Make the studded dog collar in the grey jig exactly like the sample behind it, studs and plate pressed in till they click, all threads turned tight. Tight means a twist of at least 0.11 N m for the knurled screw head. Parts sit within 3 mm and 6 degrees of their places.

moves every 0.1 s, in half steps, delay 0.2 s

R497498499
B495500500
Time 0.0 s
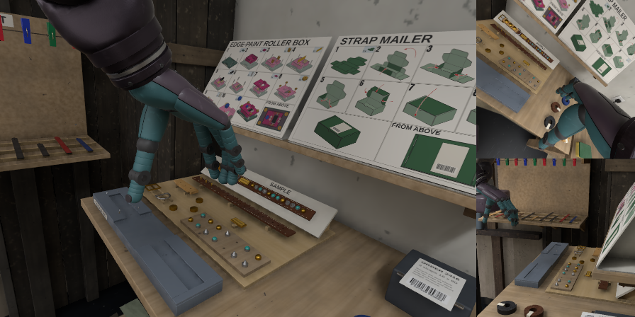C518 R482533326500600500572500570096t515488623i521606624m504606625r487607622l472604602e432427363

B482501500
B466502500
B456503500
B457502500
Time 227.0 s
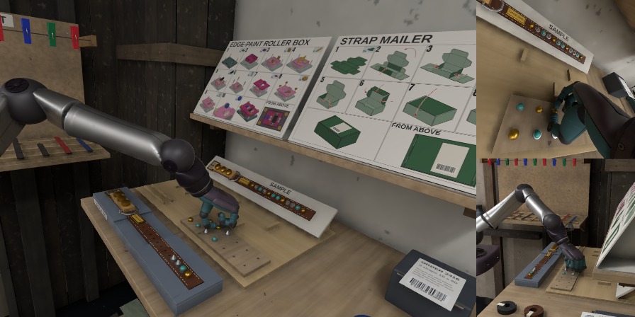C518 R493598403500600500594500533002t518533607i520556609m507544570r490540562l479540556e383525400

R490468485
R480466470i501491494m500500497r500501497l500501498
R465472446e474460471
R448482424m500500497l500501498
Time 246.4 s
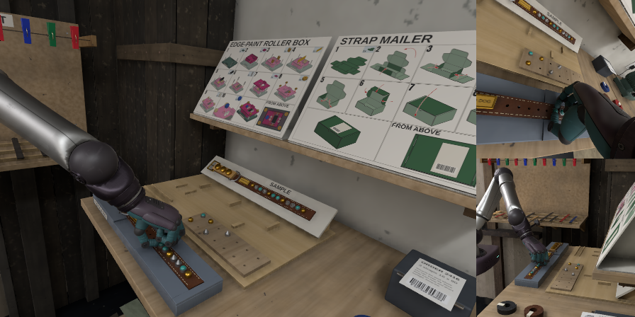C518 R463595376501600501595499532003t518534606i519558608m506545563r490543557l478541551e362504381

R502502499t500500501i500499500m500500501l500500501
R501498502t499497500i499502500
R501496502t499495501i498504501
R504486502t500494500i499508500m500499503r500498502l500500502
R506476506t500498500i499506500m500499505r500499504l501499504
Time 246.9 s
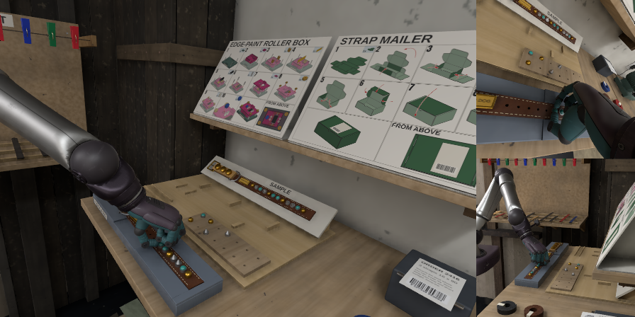C518 R464595376500600500595500532003t518533606i519558607m506545564r490543557l478541552e361505381

R516474521i499503500m500499507r500498506l500500503e501506509
R528478539m500500506r500500504l501498504
R544486560m500500504r500500503
R557492577m500500503r500500502l501499503
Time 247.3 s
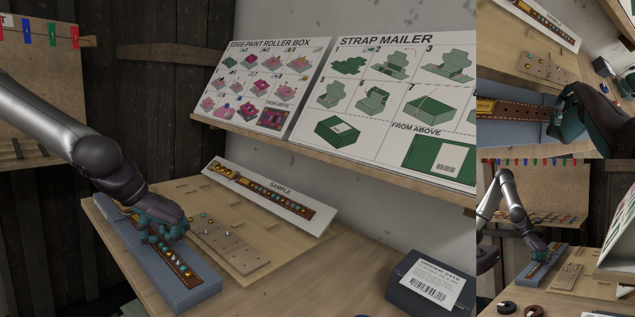C518 R465592378500600500595500532011t518529606i518565608m506543569r490541561l478541555e361505382

R565498589r500500502
R568500594
R566500595r500499501l500500501
R564502592r500499501
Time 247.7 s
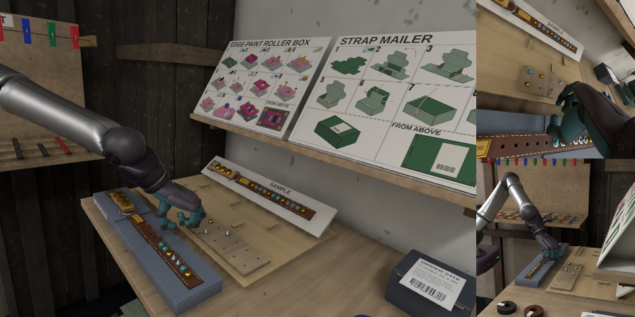C518 R473590389500600500595500532011t518529606i518565608m506543574r490541564l479539559e365511390

R554508577
R542516558
R527520535
R514522517
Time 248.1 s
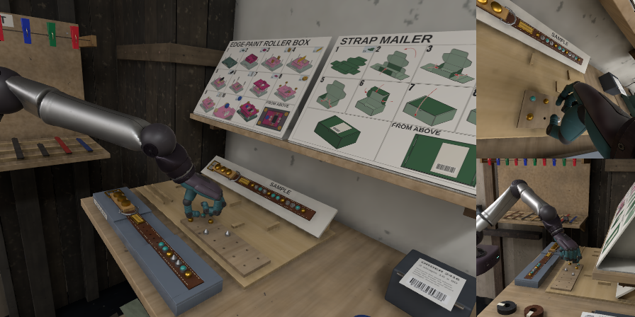C518 R484591405500600500595500532011t518529606i518565608m506543574r490540566l478539560e373521398

R506516506
hold
hold
hold
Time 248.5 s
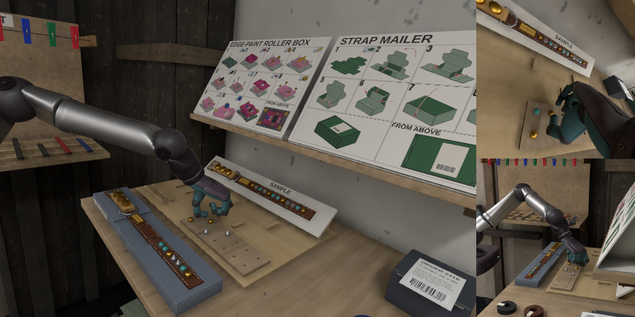C518 R488594410500600500595500532011t518529606i518565608m506543574r490540566l478539560e376524401

hold
R499508498501498502500e507494496
R499514498
R500518496
R501516497
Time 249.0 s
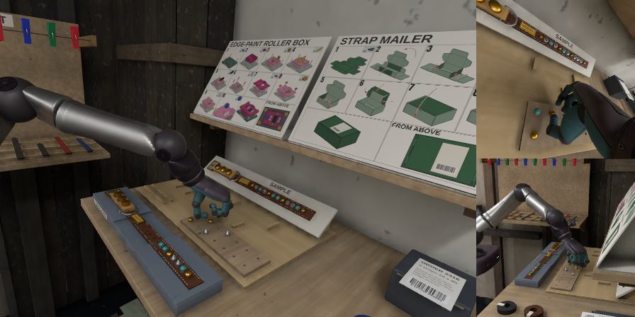C518 R488595410500600500595500532011t518529606i518565608m506543574r490540566l478539560e376524401

hold
hold
hold
Rt500505501i501495500
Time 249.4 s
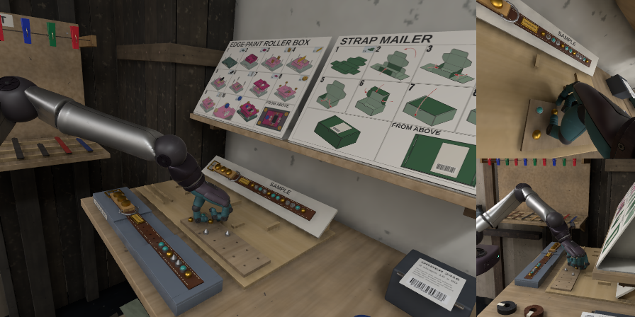C518 R488598410500600500594500533011t518529606i518565608m506543574r490540566l478539560e377524401

hold
Ri500495500
Rt500501500i500495500
Rt500496500i500495500
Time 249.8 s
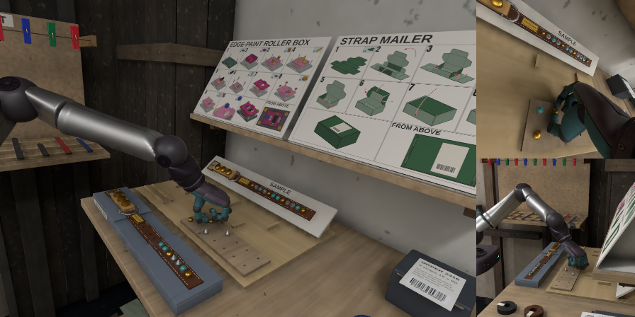C518 R488598410500600500594500533004t518533607i518561608m506543574r490540566l478539560e377524401

Ri501494500
Rt500500499i500499499
Rt500506498i500497498m500500499r500500499l501500499
Rt501509497i501495496m500500497r500500497l501500497
